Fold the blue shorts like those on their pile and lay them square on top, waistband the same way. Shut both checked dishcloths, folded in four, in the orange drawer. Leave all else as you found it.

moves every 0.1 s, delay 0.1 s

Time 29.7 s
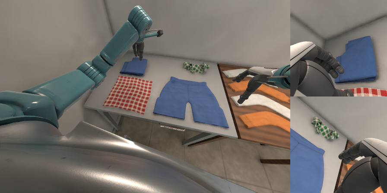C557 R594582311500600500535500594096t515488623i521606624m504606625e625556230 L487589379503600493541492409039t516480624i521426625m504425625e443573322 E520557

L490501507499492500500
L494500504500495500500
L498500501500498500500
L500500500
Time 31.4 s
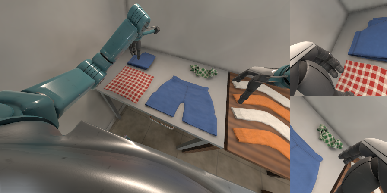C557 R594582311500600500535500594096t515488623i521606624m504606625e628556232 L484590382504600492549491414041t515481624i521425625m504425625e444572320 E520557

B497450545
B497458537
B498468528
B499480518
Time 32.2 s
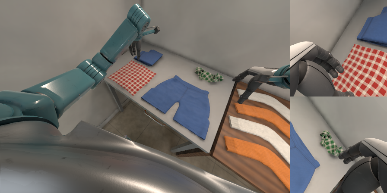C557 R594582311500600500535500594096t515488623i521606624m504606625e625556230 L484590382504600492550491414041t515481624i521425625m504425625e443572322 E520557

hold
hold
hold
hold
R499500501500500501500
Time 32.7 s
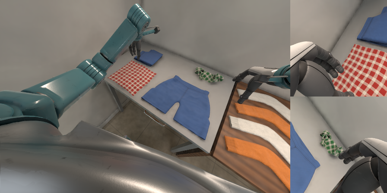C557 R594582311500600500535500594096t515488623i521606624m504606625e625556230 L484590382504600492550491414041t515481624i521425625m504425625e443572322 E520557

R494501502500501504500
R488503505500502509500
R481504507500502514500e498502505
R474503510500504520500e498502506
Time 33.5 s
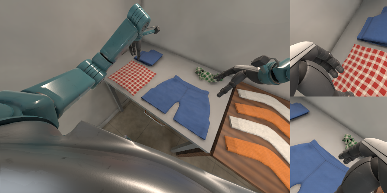C557 R571582319448585502540523589096t515488623i521606624m504606625e623559236 L484590382504600492549491414041t515481624i521425625m504425625e443572322 E520557

R451483519491514545500e492509515
R452476522487516550500e490510516
R455469525483518554500e489509517
R462462528479519557500e488510517
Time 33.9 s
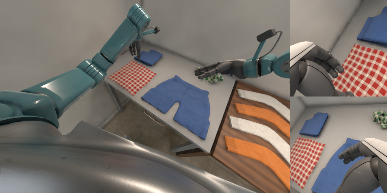C557 R549570328405531509527564572096t515488623i521606624m504606625e619562243 L484590382504600492550491414041t515481624i521425625m504425625e443572322 E520557

R471458533474520560500e487511518
R482457539468520563500e485511518
R494459544463520566500e484510519
R506464549461519568500e483509518
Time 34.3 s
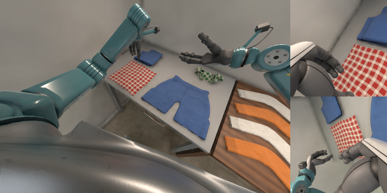C557 R541551343414463535478589540096t515488623i521606624m504606625e614566249 L484590382504600492550491414041t515481624i521425625m504425625e443572322 E520557

R515472551463518567500e483508518
R522479548468518562500e484506516
R525486541473518555500e487502514
R525490533478518547500
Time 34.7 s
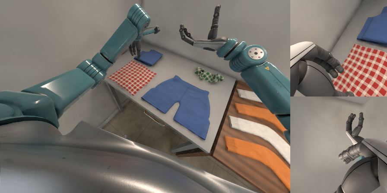C557 R550539365481440578414548516096t515488623i521606624m504606625e607569257 L484590382504600492550491414041t515481624i521425625m504425625e443572322 E520557

R523495525480518540500
R520498519479517536500e498486511
R516504513477516533500e499483511
R512512507475515529500
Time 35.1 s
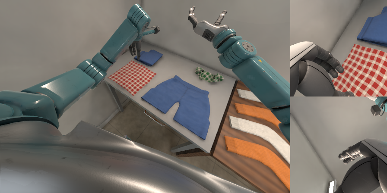C557 R562540377535477591406497535096t515488623i521606624m504606625e604564264 L484590382504600492550491414041t515481624i521425625m504425625e443572322 E520557

R509520501473515526500
R507529496471514524500
R507536493470513523500e499481508
R507540492470513523500e498483507
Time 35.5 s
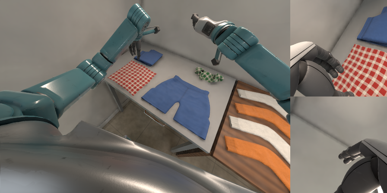C557 R567553376552529580420484557096t515488623i521606624m504606625e603556267 L484590382504600492550491414041t515481624i521425625m504425625e443572322 E520557

R507541491471513523500e495488508
R505540491473513523500e494492507
R503536491475513523500e494494507
R501531490477512523500e493496507
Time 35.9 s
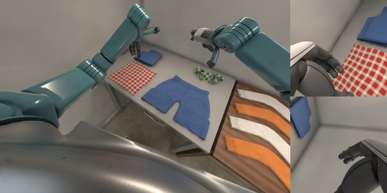C557 R569572371547573550438487577096t515488623i521606624m504606625e601552270 L484590382504600492550491414041t515481624i521425625m504425625e443572322 E520557

R499526489480511521500e495497505
R496520489483510518500e495497505
R495516490485509515500e495498505
R495512492487507513500e495498504
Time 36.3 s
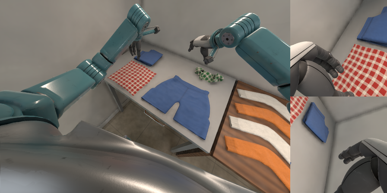C557 R567581366532592525452493587096t515488623i521606624m504606625e600551272 L484590382504600492550491414041t515481624i521425625m504425625e443572322 E520557

R496509493490505510500e496498504
R496506494493504507500e498499502
R497504496495503505500
hold
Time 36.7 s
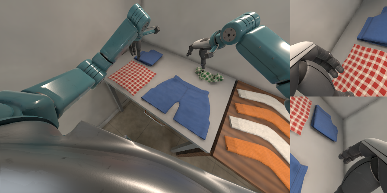C557 R565585362519598509459500591096t515488623i521606624m504606625e598551273 L484590382504600492550491414041t515481624i521425625m504425625e443572322 E520557

hold
hold
R500501499 L500501500
R500506500e498511501 L500505500e503508499
R501514501e497525502 L500513500e501514501
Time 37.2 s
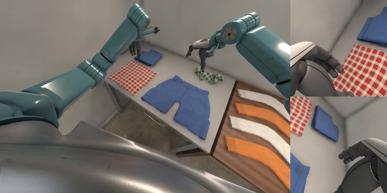C557 R564585362519598509460500591096t515488623i521606624m504606625e598551273 L484590382504600492550491414041t515481624i521425625m504425625e443572322 E520557

R501522501499500500500e496535504 L501522501e494516505
R500527501e497538503 L500527502e488515508
R499525500e498535503 L500526501e487514509
R500522500e500532503 L500523499499500500500e489513509
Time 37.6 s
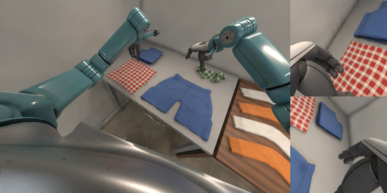C557 R564588359519598508459501591096t515488623i521606624m504606625e595559272 L483592379504600492550491414041t515481624i521425625m504425625e439571322 E520557

R500521500e500530504 L500520499e491513509
R500520500e500530504 L500519500e492514508
R500519500e500530504 L500519501e492514508
R500516500e500529504 L499517500e492514509
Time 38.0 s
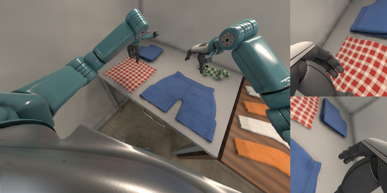C557 R563587357519598508459500591096t515488623i521606624m504606625e594561270 L482592376504600492550491414041t515481624i521425625m504425625e435568322 E520557

R500510499e499526505 L500511499e493512509
Re498515503 L500503499501500500500
hold
hold
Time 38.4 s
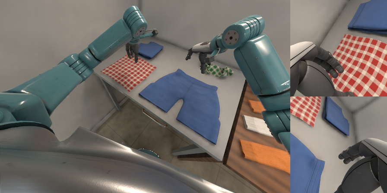C557 R562584354519598508459500591096t515488623i521606624m504606625e593564269 L481589374504600493550492414041t515481624i521425625m504425625e432565322 E520557

hold
R500502501500500500500
E495500
E476500
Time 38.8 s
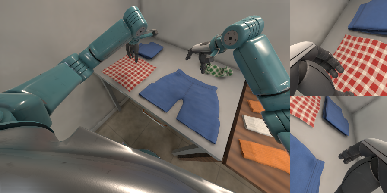C557 R561585354519598508459500591096t515488623i521606624m504606625e593565270 L480590374504600493550492414041t515481624i521425625m504425625e431566322 E520557

L500500500 E446500
E420500
E410500
E424500
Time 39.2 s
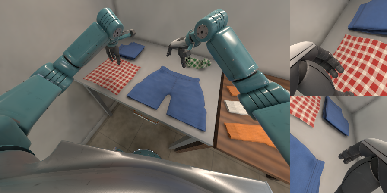C557 R525585367516598513435500576096t515488623i521606624m504606625e579565295 L442589364506600494572492431041t515481624i521425625m504425625e409566300 E504557

E453500
hold
hold
hold
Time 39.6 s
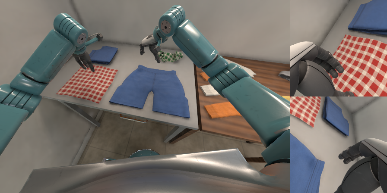C557 R503585370513598516424500565096t515488623i521606624m504606625e568565307 L422589353507600495582492443041t515481624i521425625m504425625e400566285 E495557

hold
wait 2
R499501501t500504501i500497501m500496500 L501501499500503500500t500502500i500497500m500498500
R499502502t500509501i500491501m500490500 L503502497500507500500
R498503502500499500500t500511501i500489501m500488500 L504503496500509500500i500498500m500498500
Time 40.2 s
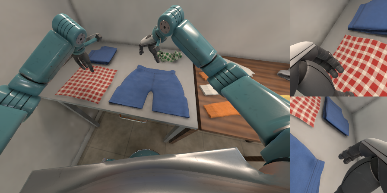C557 R503585370513598516424500565096t515489623i521605624m504606625e568565308 L422590353507600495581492442042t515482624i521425625m504425625e399566285 E494557

R498504502t500513500i500488500m500488500 L505503496501509500500
R498504502t500512500i500489500m500488500 L506503496501510500500
R498504502500499500500t500512500i500489500m500488500 L506503495500511501500
R497504503t500513500i500488500m500488500 L505504495500512501500
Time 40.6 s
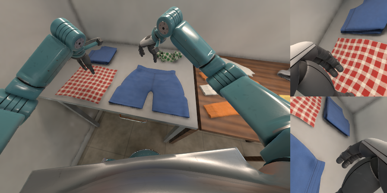C557 R502586371513598516423500564069t515505624i521589626m504589625e567565308 L424591351505600495571493430045t515483624i521423625m504423625e396568282 E494557

R497505503t500506500i500490500m500494500 L506504494501513500500
R497505503500499500500t500504500i500495500m500495500 L507504494501514500500
R497505503t500503500i500497500m500496500 L507504494501514501500
R497505503t500507499i500495499m500497499 L507504494500514501500
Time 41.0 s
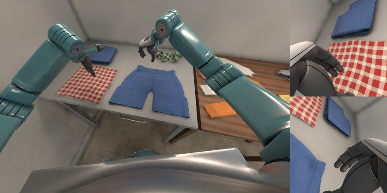C557 R501588373513598516422500563050t515514624i521578626m504580625e565565308 L427592348503600495556494418045t515483624i521423625m504423625e393569279 E494557

R497505503500499501500t500501500i500499500m500498500 L507504494500515500500
R497506504t500505500i500496500m500497500 L508504494501516500500
R497506504500499500500t500499500i500502500m500500501 L508505493501516500500
R497506504500499500500t500499500 L508505493501516501500e490499491
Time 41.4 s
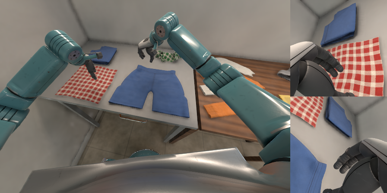C557 R499591374512598516421500562043t515518624i521575625m504576625e564566308 L430594346501600496537496407045t515483624i521423625m504423625e389570275 E494557

R497505504500499500500m500501500 L508505493501516501500
R496506503500499500500 L508505493501517500500
R496506504500499500500 L508505493501517500500
R497506504500499500500 L508504493501517500500
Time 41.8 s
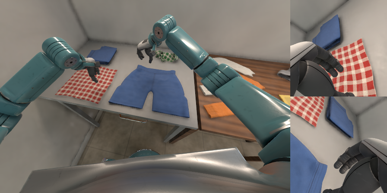C557 R498593376512598516420500561045t515517624i521577625m504577625e562566308 L433596343499600497513497401045t515483624i521423625m504423625e386570271 E494557

R497506504500499500500 L508505493501517501500
R496507504500499501500 L509505492501518501500
R496507504 L509505492500518501500
R497506504500499500500 L509505493500517500500
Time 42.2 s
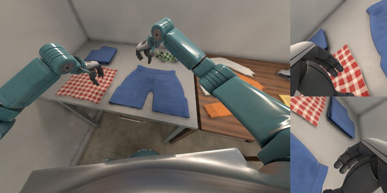C557 R497596377511598516420500560046t515517624i521577625m504577625e560566308 L436598340497600499490499400045t515483624i521423625m504423625e384570268 E494557

R497506504 L509505493501517500500
R496506504500499500500 L508505492501518501500
R496506503499498500500 L508505492501518501500
R496506504 L508505493501517500500
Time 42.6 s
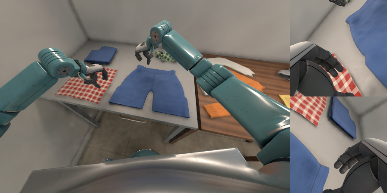C557 R495599379511598515419500558046t515517624i521577625m504577625e557566308 L440600336496600501462499408045t515483624i521423625m504423625e381570265 E494557

R497506504 L508505493501517500500
R496506504500499500500 L508505492501517501500
R497506504 L508505492500517501500
R497506504500499501500 L508505493500516500500
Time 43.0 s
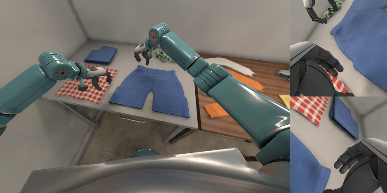C557 R493601381511598515418500557046t515517624i521577625m504577625e555565308 L444603333496600504440500420045t515483624i521423625m504423625e380570264 E494557

R497506504 L508505494501516500500
R496505503500499500500 L508505493501516501500
R496505503500499500500 L507504493501515501500
R497505503500499500500 L507504494501514500500
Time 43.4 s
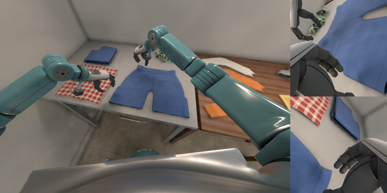C557 R492603382510598515417500556046t515517624i521577625m504577625e552565308 L447605331496600506423500437045t515483624i521423625m504423625e380570264 E494557

R498505504 L507504494500514500500
R497504504500499500500 L506504494500514501500
R497505503 L506503495501513501500
R498505502500499500500 L506503495501512501500
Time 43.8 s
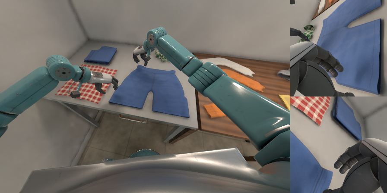C557 R491606384510598515416500555046t515517624i521577625m504577625e549564308 L450606328496600508411500454045t515483624i521423625m504423625e381570264 E494557

R498504502 L506503495501511500500
R498503503 L505503495500511500500
R498504503500499500500 L504504496500510501500
R498503502 L504503497500509501500
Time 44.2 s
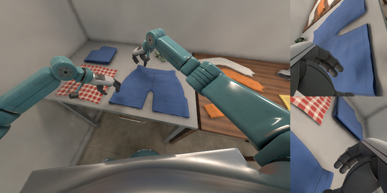C557 R490607385510598515416500554046t515517624i521577625m504577625e547563308 L452607326497600509405500469045t515483624i521423625m504423625e382571266 E494557

R498502502 L504502497500508500500
R499501501 Le499497502
L501500499
hold
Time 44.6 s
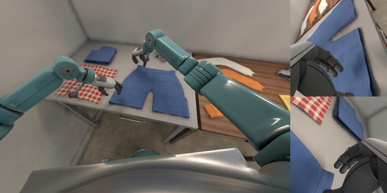C557 R489608385509598515415500553046t515517624i521577625m504577625e546563308 L454608325497599510403500478045t515483624i521423625m504423625e382570267 E494557

hold
R500504500 L500504500
R499508500 L499508500
R499511500 L499510500
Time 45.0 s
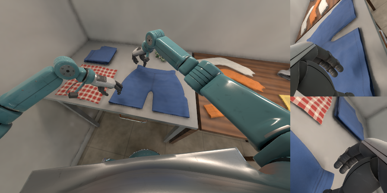C557 R489609385510598515415500553046t515517624i521577625m504577625e546563308 L454609325498599510403500478045t515483624i521423625m504423625e382571266 E494557

R499511501 L499511500
R498512501 L499512500
R498512500 L499512500
R499511500 L499511500
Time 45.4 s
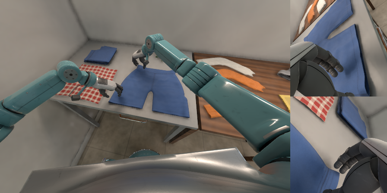C557 R488614385510598515415500553046t515517624i521577625m504577625e544564307 L453614325498600510403500477045t515483624i521423625m504423625e383572265 E494557

R500509500 L499509500
R499505500
hold
L500500500
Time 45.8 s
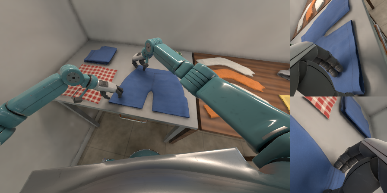C557 R488617385510598515415500553046t515517624i521577625m504577625e543565307 L453617325498600510403500478045t515483624i521423625m504423625e383573265 E494557

hold
R500500500 L500501500
R500502500 L500503500
R500504500 L500504500
L500503500
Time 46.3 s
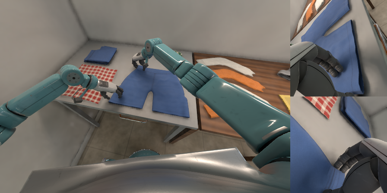C557 R488617386510598515415500553046t515517624i521577625m504577625e542565307 L453618325498600510403500477045t515483624i521423625m504423625e383574264 E494557

R500502500
hold
hold
R500501500e502497501 L500502500
